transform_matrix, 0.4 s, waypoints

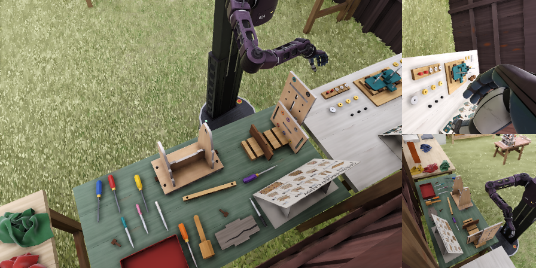R 451 89 363, 56 17 -81, -23 97 4, 32, tips 13 18 104, 18 62 105, 3 64 105, -10 64 102, -23 66 91. Base. Camera 865 -934 1300, -40 29 -87, 58 82 1
matrix: -0.798 -0.230 0.557 0.451 -0.163 0.972 0.168 0.089 -0.580 0.044 -0.813 0.363; gripper: 0.032; thumb: 0.013 0.018 0.104; index: 0.018 0.062 0.105; middle: 0.003 0.064 0.105; ring: -0.010 0.064 0.102; little: -0.023 0.066 0.091
base: 0.000 0.000 0.000

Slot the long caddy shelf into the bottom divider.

matrix: -0.578 -0.278 0.767 0.418 -0.177 0.961 0.214 0.141 -0.796 -0.012 -0.605 0.317; gripper: 0.036; thumb: 0.013 0.015 0.105; index: 0.018 0.064 0.105; middle: 0.003 0.063 0.105
